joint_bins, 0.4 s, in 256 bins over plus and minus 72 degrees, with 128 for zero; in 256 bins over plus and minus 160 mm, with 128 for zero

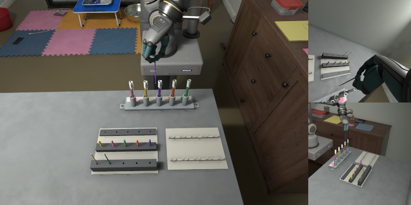R joints -75 -26 -49 116 -63 80 90, 419 -35 257, 7 -8 -99, 62 -78 10, 0, tips 15 31 90, 16 43 92, 6 36 59. Torso joints 527. Base. Camera 839 -30 602, -62 -1 -79, 0 100 -2

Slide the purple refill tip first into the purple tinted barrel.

131 112 138 143 123 127 122 0 128 128 128 128 128 128 128 128 128 128 128 128 128
